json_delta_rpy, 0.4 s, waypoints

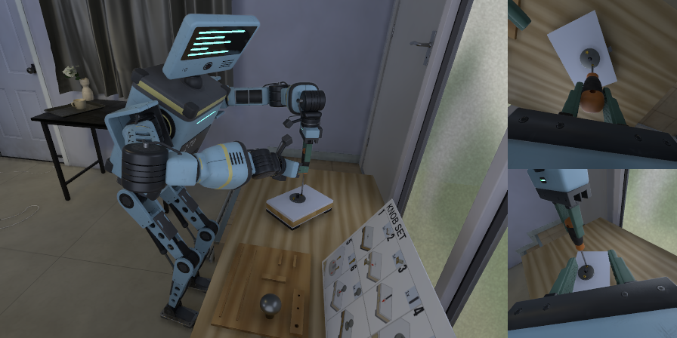R 550 -126 244, 40 83 -38, 91 -40 8, 52. L 564 2 230, 1 -1 -100, -32 95 -1, 32. Base. Camera 650 -1007 692, -24 85 -47, 96 29 3

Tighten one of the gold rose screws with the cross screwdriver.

{"right": {"position": {"x": -0.1, "y": 0.3, "z": -0.2}, "rotation": {"roll": -0.5, "pitch": 0.3, "yaw": 0.3}}, "left": {"position": {"x": -0.2, "y": -1.3, "z": -1.0}, "rotation": {"roll": -0.3, "pitch": 0.1, "yaw": -2.8}, "grip": 0.00}, "base": {"forward": -0.5, "left": -0.4, "turn_left": 0.0}}
